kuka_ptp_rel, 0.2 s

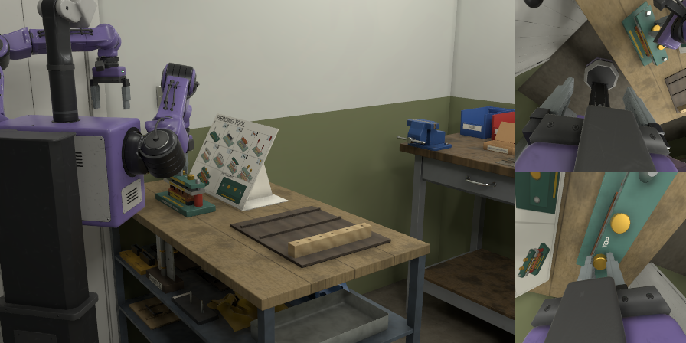R joints 128 -7 19 68 7 -72 143, 598 -85 113, 0 0 -100, -99 17 0, 25. L joints 151 20 54 86 1 -111 83, 461 90 361, 0 0 -100, 0 -100 0, 94. Torso joints 750. Base. Camera -1212 -800 621, 94 23 -26, 23 -97 -1

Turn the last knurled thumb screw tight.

R: GRIP(0.0)
